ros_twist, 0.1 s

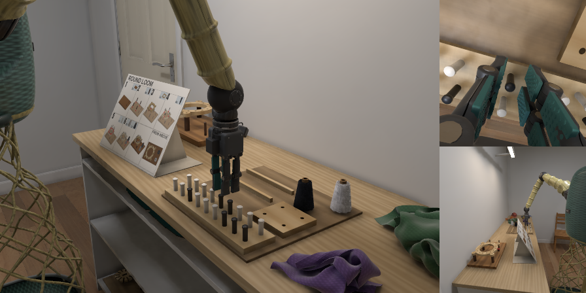R 475 -675 85, 0 1 -100, -3 -100 -1, 26. Base. Camera -97 -1460 521, 55 77 -33, 81 -58 -1

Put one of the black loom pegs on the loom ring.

twist: {linear: {x: -0.001, y: -0.003, z: -0.046}, angular: {x: 0.00, y: 0.00, z: 0.00}}
gripper: {position: 0.026}
cmd_vel: {linear: {x: 0.000, y: 0.000}, angular: {z: 0.00}}
